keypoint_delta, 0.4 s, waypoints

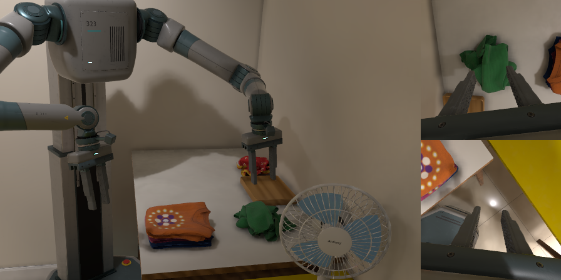R -302 578 1091, 17 97 -14, -55 -2 -83, 41. L 211 547 1267, 14 99 3, -92 14 -37, 60. Base. Camera 1539, 2 32 95, 100 -5 0

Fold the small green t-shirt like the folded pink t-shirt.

R500500500499500500500500500 L507509499500498505495501495 B500500500
